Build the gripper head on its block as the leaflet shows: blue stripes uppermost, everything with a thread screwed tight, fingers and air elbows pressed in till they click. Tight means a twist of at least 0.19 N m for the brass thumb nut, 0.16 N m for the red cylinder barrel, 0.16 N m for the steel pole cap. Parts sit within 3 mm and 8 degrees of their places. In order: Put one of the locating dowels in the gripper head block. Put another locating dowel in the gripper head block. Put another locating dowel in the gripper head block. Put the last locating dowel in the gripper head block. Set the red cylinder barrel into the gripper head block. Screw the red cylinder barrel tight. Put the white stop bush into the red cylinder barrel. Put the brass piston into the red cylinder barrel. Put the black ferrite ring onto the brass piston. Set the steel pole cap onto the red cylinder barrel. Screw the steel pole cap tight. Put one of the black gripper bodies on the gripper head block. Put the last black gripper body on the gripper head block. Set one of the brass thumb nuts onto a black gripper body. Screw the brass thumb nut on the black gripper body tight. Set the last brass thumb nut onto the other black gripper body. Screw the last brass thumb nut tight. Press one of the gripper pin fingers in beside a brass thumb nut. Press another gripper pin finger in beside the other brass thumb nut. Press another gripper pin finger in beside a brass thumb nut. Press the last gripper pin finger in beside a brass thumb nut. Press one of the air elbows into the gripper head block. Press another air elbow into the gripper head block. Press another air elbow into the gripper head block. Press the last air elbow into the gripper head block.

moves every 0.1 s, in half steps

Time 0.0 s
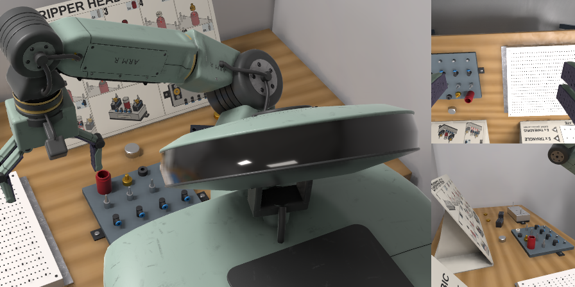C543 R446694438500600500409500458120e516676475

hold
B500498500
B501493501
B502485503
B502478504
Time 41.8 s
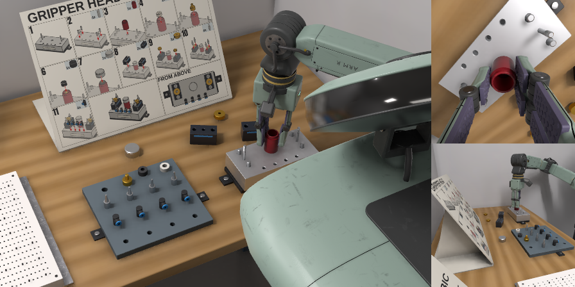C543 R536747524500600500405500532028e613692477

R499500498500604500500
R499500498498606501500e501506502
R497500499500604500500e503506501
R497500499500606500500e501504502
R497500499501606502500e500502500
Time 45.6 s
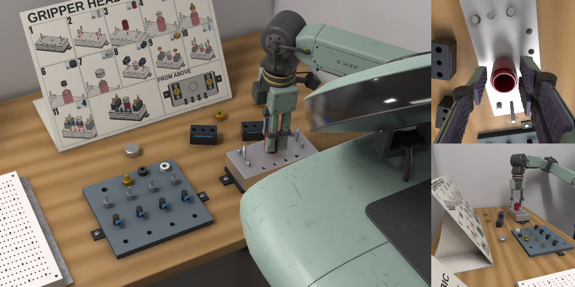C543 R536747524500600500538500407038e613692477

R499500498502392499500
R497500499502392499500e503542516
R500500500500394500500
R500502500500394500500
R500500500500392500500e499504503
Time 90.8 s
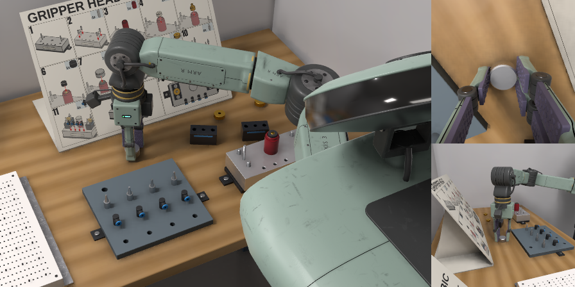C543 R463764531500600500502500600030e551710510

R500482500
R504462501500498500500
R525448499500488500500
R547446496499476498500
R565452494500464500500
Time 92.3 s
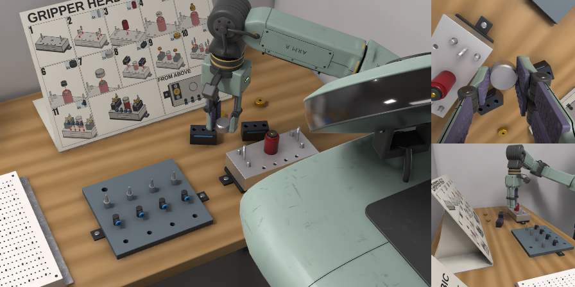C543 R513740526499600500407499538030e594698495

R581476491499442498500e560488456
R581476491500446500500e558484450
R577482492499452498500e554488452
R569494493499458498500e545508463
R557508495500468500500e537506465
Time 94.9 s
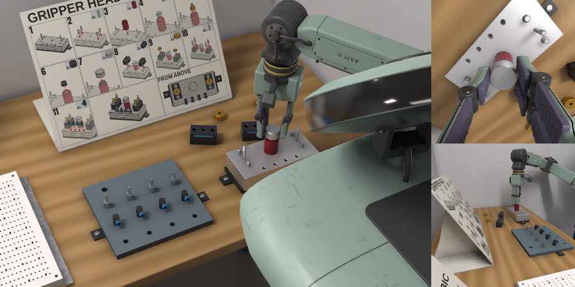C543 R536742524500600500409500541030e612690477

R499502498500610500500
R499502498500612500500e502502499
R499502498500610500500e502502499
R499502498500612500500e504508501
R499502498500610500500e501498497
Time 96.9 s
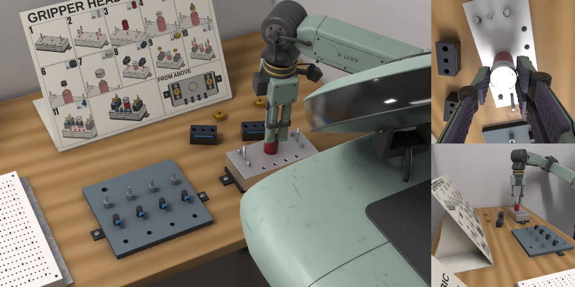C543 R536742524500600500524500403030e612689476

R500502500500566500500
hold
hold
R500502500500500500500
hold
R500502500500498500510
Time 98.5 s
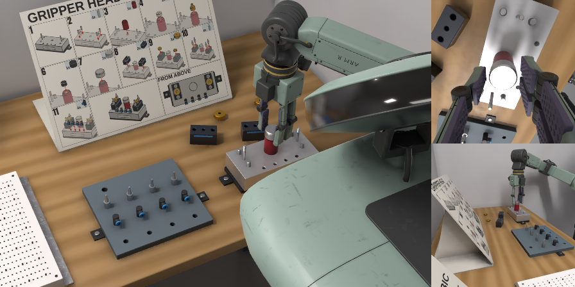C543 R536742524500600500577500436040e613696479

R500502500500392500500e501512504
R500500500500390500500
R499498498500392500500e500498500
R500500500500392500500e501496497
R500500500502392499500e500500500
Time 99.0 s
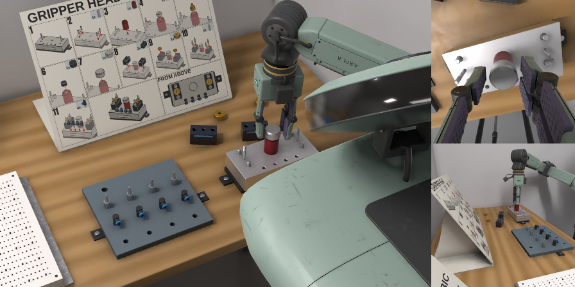C543 R536742524500600500595500531040e613698480

R499500498500392500500e501498497
R499500498500392500500
R502500499500394500500e501496497
R500500500500392500500e503498497
R502500499500392500500e499496498
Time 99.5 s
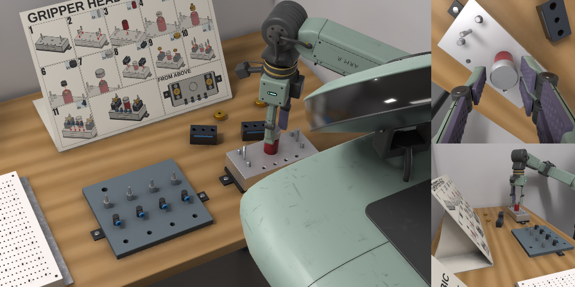C543 R536742524500600500524500597040e613698480

R500500500500392500500e500500500
R501500502500392500500e501504502
R500500500500392500500e500498500
R500500500500392500500
R502498499500392500500e501496497
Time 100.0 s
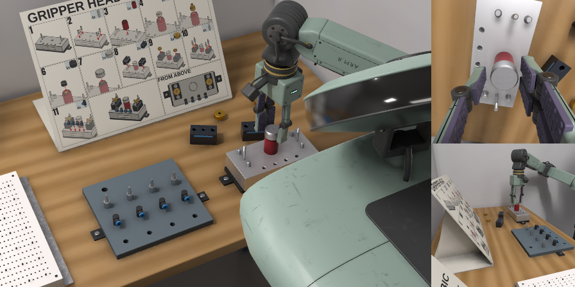C543 R536742524500600500430500571040e613699481

R501500502500392500500e501498497
R501500502500394500500e499496498
R500500500500390500500e500500500
R500500500500392500500e499492498
R500500500500390500500e501496497
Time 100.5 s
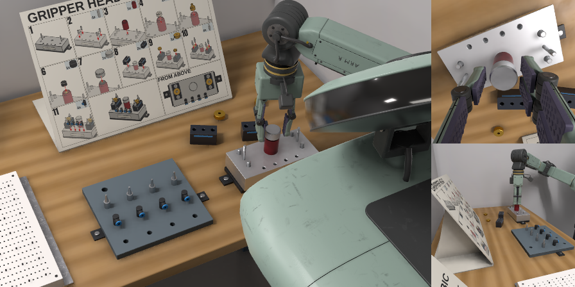C543 R536742524500600500402500479040e613698480

R501500502500394500500
R501500502500402500500
R498500501500436500500
R498500501502476499500
hold
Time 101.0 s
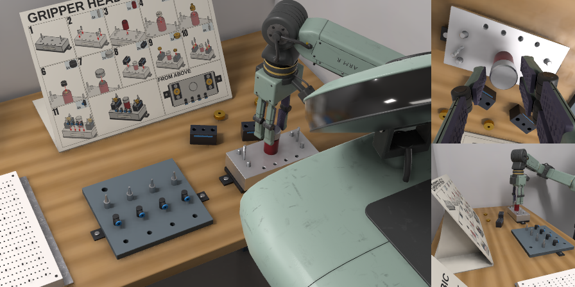C543 R536742524500600500430500428040e613703482

R500500500500500500460
hold
hold
hold
hold
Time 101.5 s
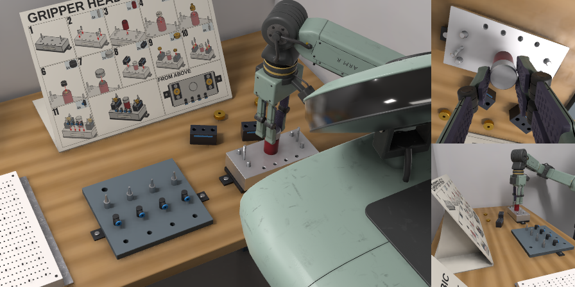C543 R536742524500600500430500428030e613703482

hold
R502500499500508500500
R502500499500546500500e501480491
R502500499500586500500
R502500499500606500500
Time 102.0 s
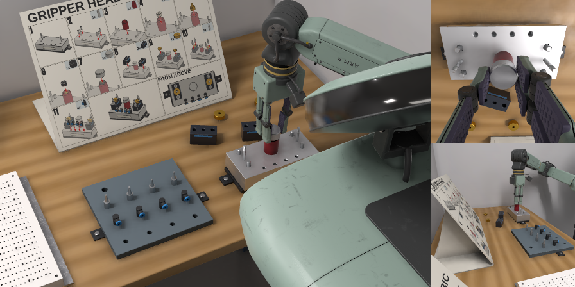C543 R536742524500600500407500463030e613699480

R502500499500608500500
R501500497500612500500e498454480
R501500497500610500500
R501500497498608501500e498484492
R499500498498610501500e499492496
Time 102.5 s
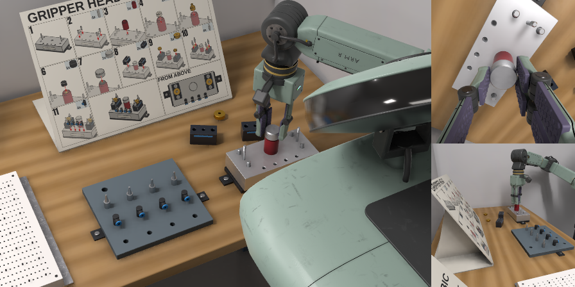C543 R536742524500600500420500560030e612690477

R499500498500612500500e501504502
R499500498500608500500
R499500498500608500500e501504502
R499500498500608500500e502502499
R499500498498610501500e501508504
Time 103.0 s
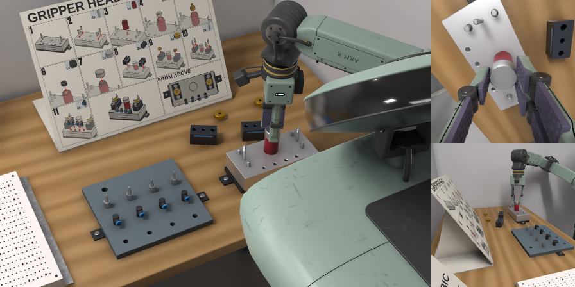C543 R536742524500600500510500600030e612690477

R499500498500610500500e501496497
R499500498500608500500e501504502
R500500500500606500500e500500500
R498500501500610500500e501504502
R498500501500610500500e501496497
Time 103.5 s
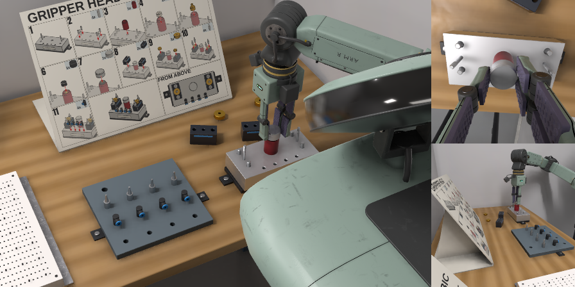C543 R536742524500600500590500544030e612690477

R498500501500610500500e503506501
R500500500500608500500e502500499
R500500500500608500500e503506501
R500500500500610500500e499496498
R500500500500610500500e499498498
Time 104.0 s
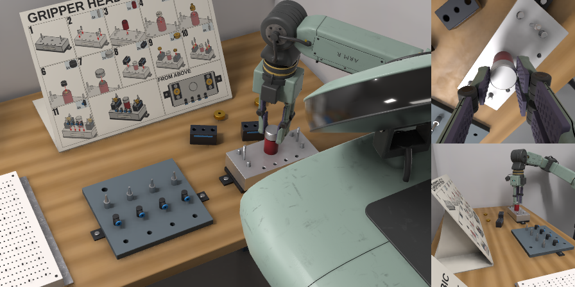C543 R536742524500600500584500446030e612690477

R500500500500610500500e499496498
R501500502500608500500e499502503
R501500502500610500500e501498497
R500500500500608500500
R500500500500600500500
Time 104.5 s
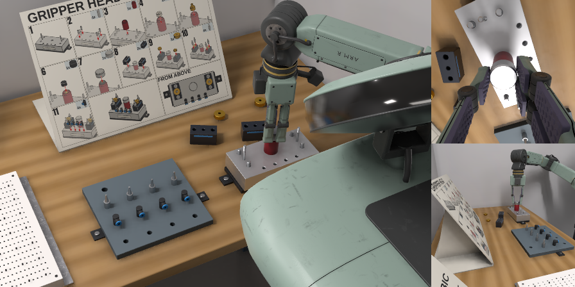C543 R536742524500600500499500400030e612688476

R500500500500564500500e497478490
R500500500500524500500
hold
hold
R500500500500500500510
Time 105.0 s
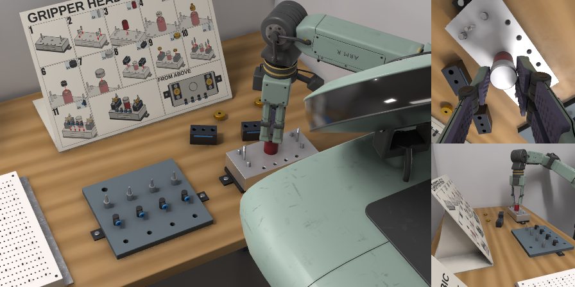C543 R536742524500600500480500402030e611685475

hold
hold
hold
R500500500500492500500
R500500500500454500500
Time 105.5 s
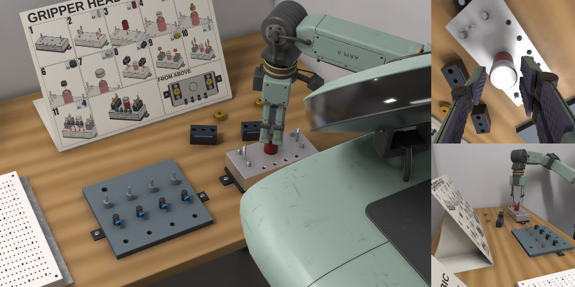C543 R536742524500600500487500401040e611685475

R500500500500414500500
R500500500500396500500
R500502500500392500500
R500500500500390500500e504546520
R500500500500394500500
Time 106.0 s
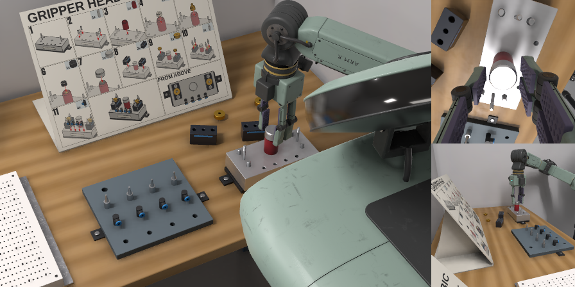C543 R536742524500600500575500434040e613695479

R497500499500394500500
R499502498502392499500e502504499
R499502498500390500500
R500500500500390500500e499494498
R500500500500392500500e500500500
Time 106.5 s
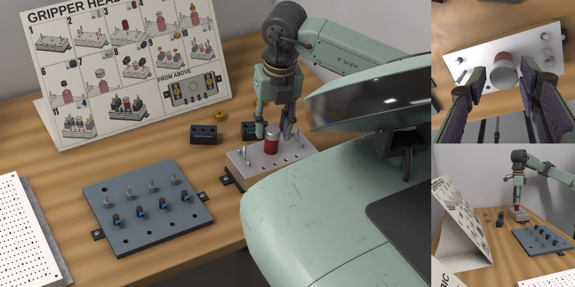C543 R536742524500600500596500528040e613699480

R502498499500394500500e499488496
R500500500500390500500e501498497
R500500500500392500500e501498497
R500500500500390500500e502502499
R502500499500392500500e501504502
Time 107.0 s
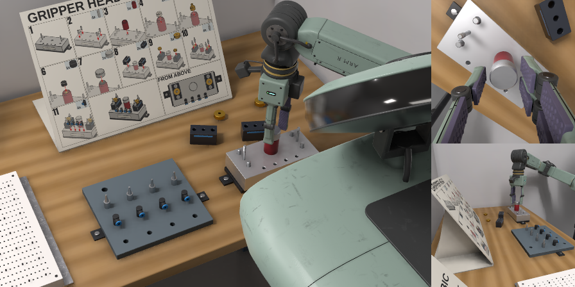C543 R536742524500600500526500596040e613698480

R502500499500390500500e501498497
R500500500500392500500
R500500500500392500500e501496497
R500500500500392500500
R500500500500392500500e503498497
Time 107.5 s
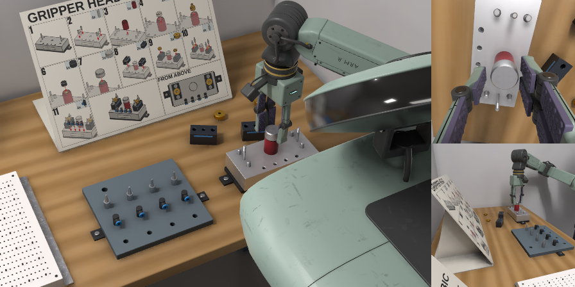C543 R536742524500600500432500574040e613699480

R501500502500390500500e501498497
R501500502500390500500e502502499
R500500500500392500500e500498500
R500500500500390500500e499504503
R500500500500392500500e499496498
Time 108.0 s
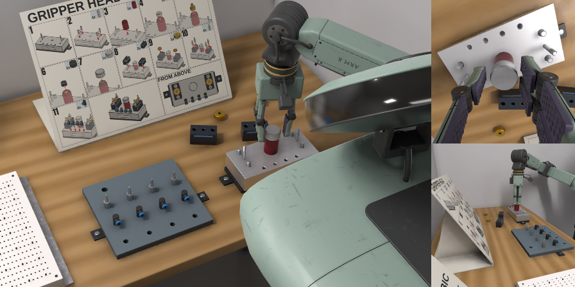C543 R536742524500600500402500480040e613699480

R499500503500392500500e499502503
R501500502500398500500
R500500500500438500500
R500502500500478500500
hold
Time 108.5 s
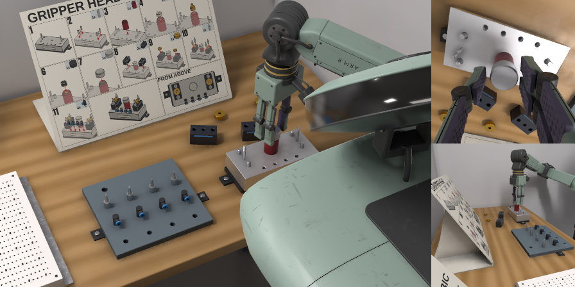C543 R536742524500600500429500429040e613702481

R500500500500500500460
hold
hold
hold
hold
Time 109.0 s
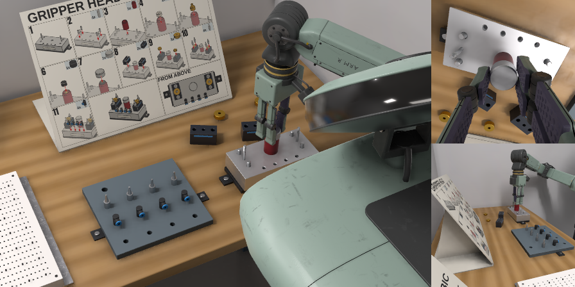C543 R536742524500600500429500429031e613702481

hold
R500500500502508499500
R500500500500546500500
R500500500500586500500e498466488
R500500500500606500500
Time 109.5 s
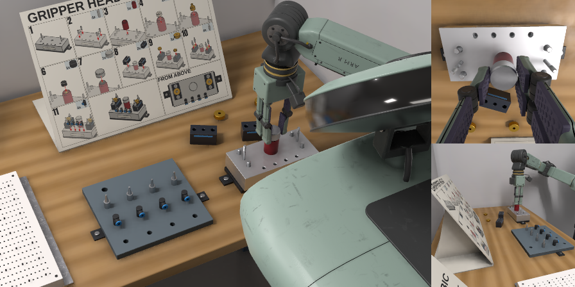C543 R536742524500600500406500465030e613698480

R500500500500610500500
R500500500500610500500
R500500500500606500500
R500500500500610500500e498482492
R500500500500612500500e499492496
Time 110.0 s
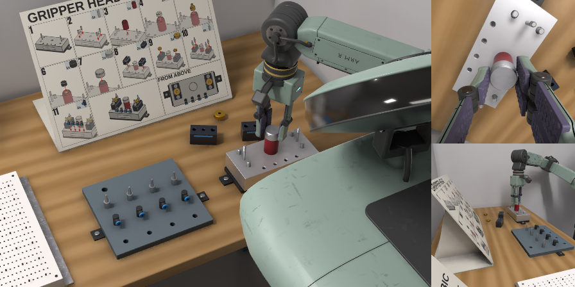C543 R536742524500600500421500562030e612690476

R500500500500608500500e501504502
R500500500500608500500e500500500
R500500500498608501500e501504502
R500500500498608501500e500498500
R500500500500608500500e501504502
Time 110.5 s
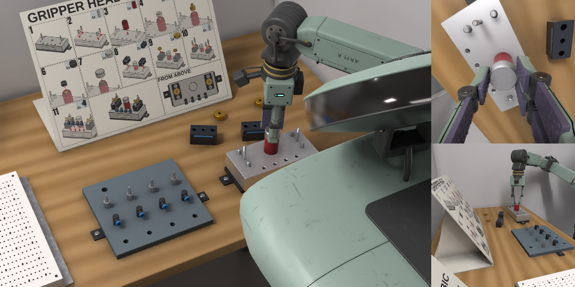C543 R536742524500600500510500599030e612690477

R500500500500608500500e500500500
R500500500498610501500e499502503
R500500500498610501500e500498500
R500500500500608500500e501504502
R500500500500610500500e500500500
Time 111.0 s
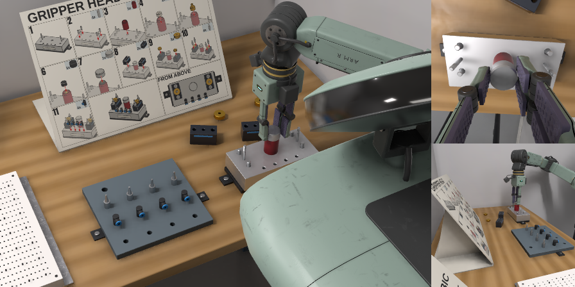C543 R536742524500600501590500543030e612690477

R500500500498608501500e501504502
R500500500498608501500e501498497
R500500500500608500500e499504503
R500500500500610500500
R500500500500610500500e502500499
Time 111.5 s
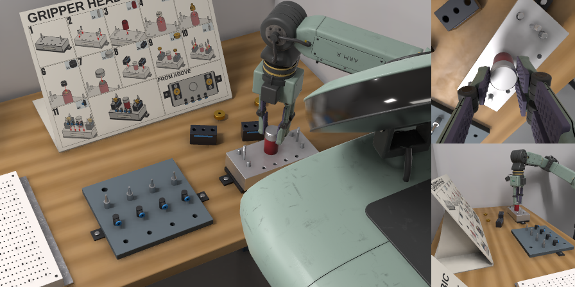C543 R536743524500600500584500446030e612689477

R500500500500612500500e501498497
R500500500500610500500e503506501
R500500500500610500500e501498497
R500500500500606500500
R500500500500602500500e494474489
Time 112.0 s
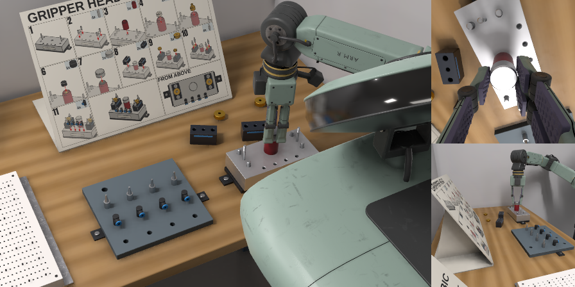C543 R536743524500600500499500400030e612687476

R500500500500566500500
hold
hold
hold
R500500500500500500510
hold
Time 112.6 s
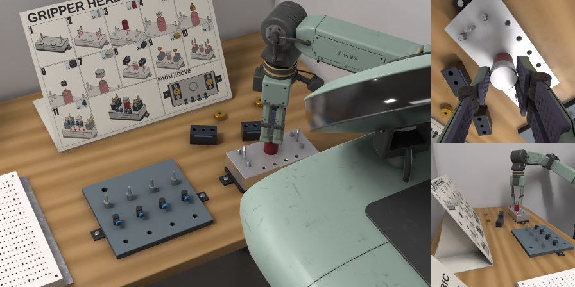C543 R536743524500600500480500402030e611685475

hold
hold
hold
hold
R500500500500476500500e504516507
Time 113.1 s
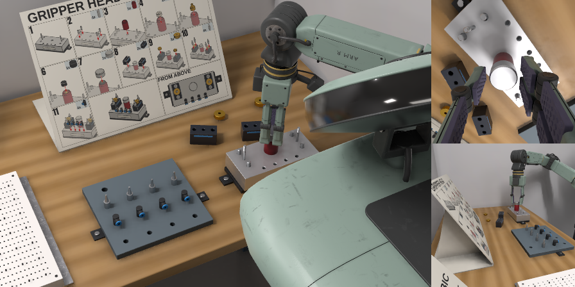C543 R536743524500600500482500402040e611685475

R500500500501434502500
R498500501500404500500
R498500501500396500500
R497500499500394500500
R500500500500392500500e505544515
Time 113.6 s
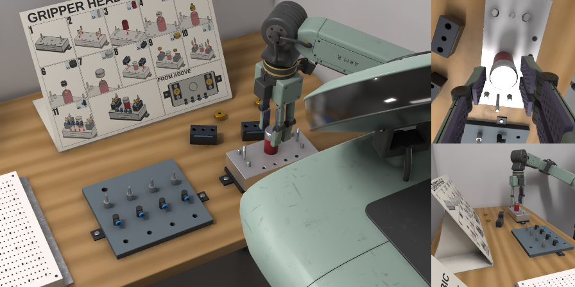C543 R536742524500600500566500425040e613695479

R500500500500392500500e501528510
R500502500502392499500e501506502
R499500498502394499500
R501500497500394500500e499496498
R500500500500394500500
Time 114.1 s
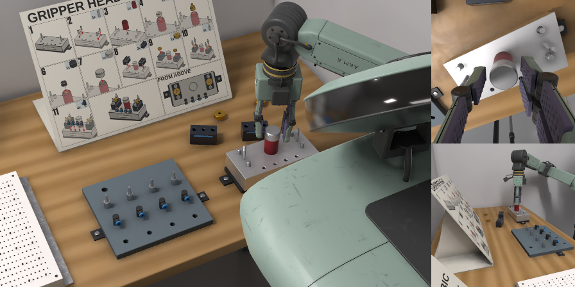C543 R536743524500600500599500515040e613699480

R500498500500392500500e499492498
R500500500500390500500e500498500
R502500499500392500500e501498497
R499500498500394500500e501498497
R500500500500394500500
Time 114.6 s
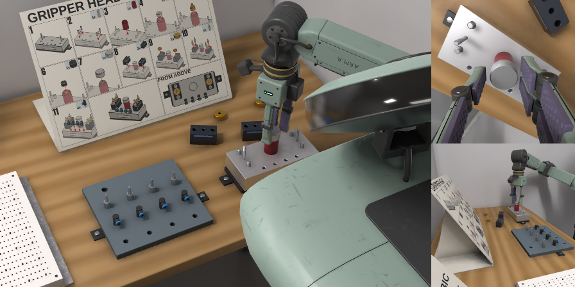C543 R536742524500600500540500592040e613698480

R502500499500394500500e501498497
R501502502500394500500
R500500500500416500500e499508504
R500500500500460500500
hold
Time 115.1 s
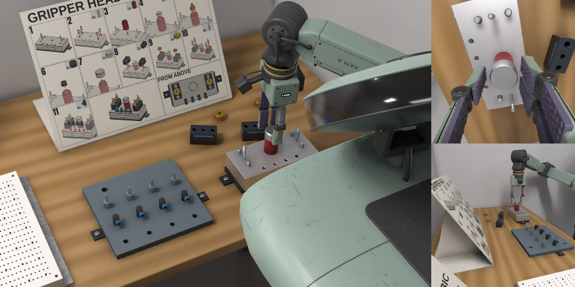C543 R536742524500600500474500596040e613700481

hold
R500500500500500500460
hold
hold
hold
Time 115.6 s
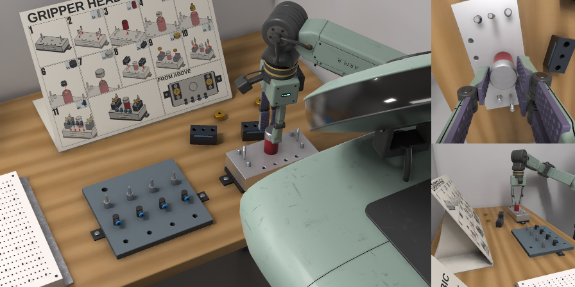C543 R536742524500600500473500596031e613700481

hold
hold
R499500498500524500500
R499500498500566500500
R499500498500596500500
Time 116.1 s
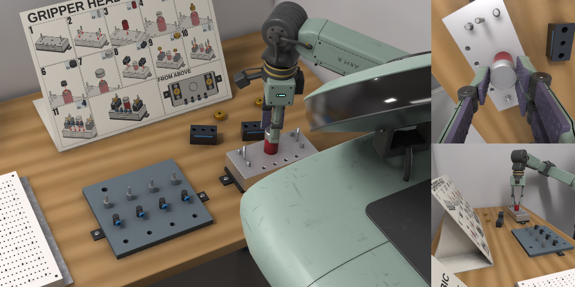C543 R536742524500600500505500600030e613698480

R499500498500606500500
R500500500500606500500
R500500500500606500500
R500500500500606500500e497490497
R500500500500606500500e501498497
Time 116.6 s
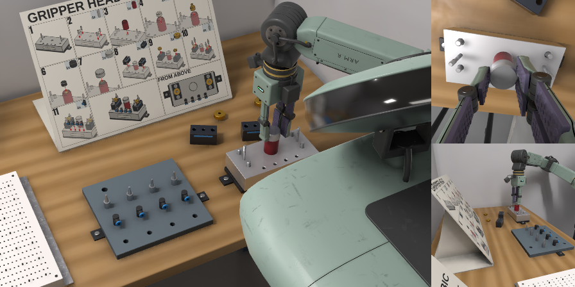C543 R536743524500600500586500551030e612690477

R500500500500608500500e501506502
R500500500500608500500e500498500
R501500502500606500500e501506504
R501500502500606500500
R501500502500596500500e499494496
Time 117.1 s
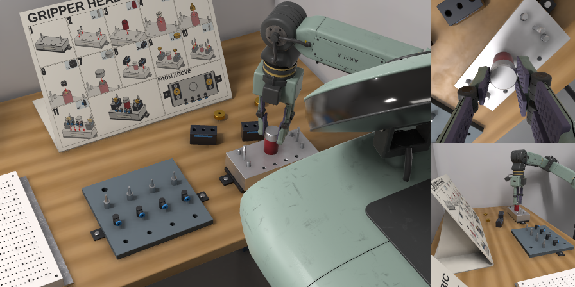C543 R536743524500600500589500455030e612689477

R500500500500572500500e503512503
R500500500500554500500
R500500500500540500500
R500500500500524500500
R500500500500512500500
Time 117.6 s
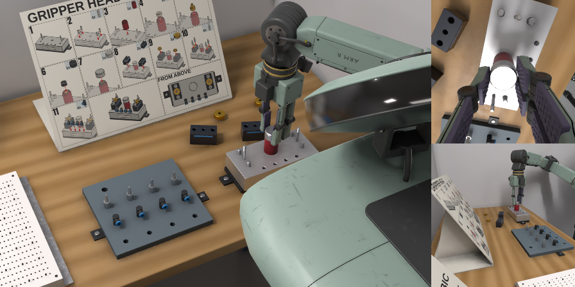C543 R536743524500600500567500425030e612689476

hold
hold
R500500500500500500510
hold
hold
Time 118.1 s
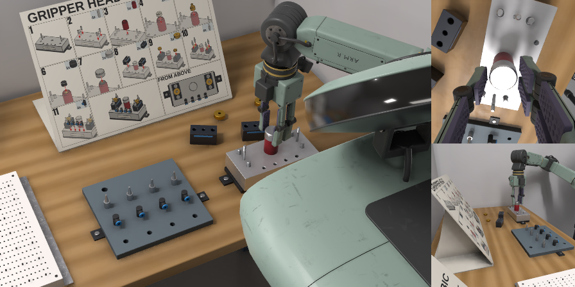C543 R536743524500600500566500425040e612689476

hold
R500498500
R500482500
R499462503500502500500
R496446514500506500500
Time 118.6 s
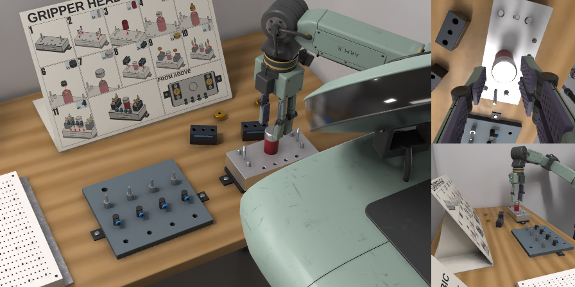C543 R536737525500600500565500424040e611687476

R491444530500512500504e476484516
R485472551500528500500e470510537
R482512562500544500500e468524546
R481536567500554500500
R482544564500556500500
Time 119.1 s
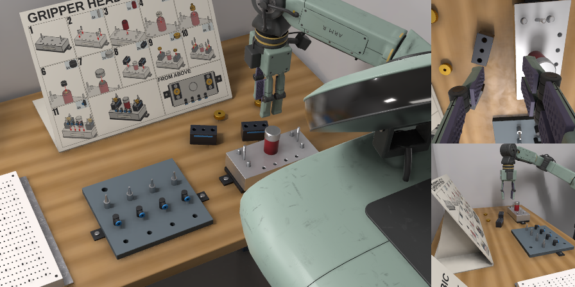C543 R531736539500600500535500406044e603688484

R485552553500550500500
R487562544502542499500
R492568528502526499500
R497564509
R501548502
